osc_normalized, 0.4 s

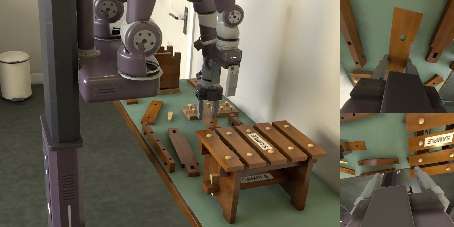R 320 -216 316, 0 1 -100, 0 -100 -1, 94. L 419 73 73, 0 -1 -100, -99 15 0, 49. Base. Camera -322 -1427 842, 33 85 -42, 94 -34 5

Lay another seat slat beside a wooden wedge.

[-0.001, 0.002, 0.001, 0.000, 0.000, 0.000, -1.00, -0.373, 0.523, 0.032, -0.002, -0.009, -0.245, 0.17, 0.000, 0.000, 0.000]
